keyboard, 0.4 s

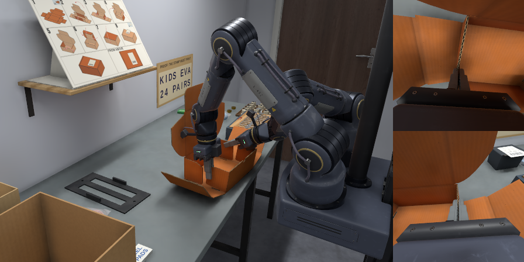R 145 541 1237, -74 50 45, 52 0 86, 2. L 65 561 1015, 12 99 -7, 52 0 86, 3. Base. Camera 613, 1 37 93, 100 -3 0

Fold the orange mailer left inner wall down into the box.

R> x2 L> f1 z21
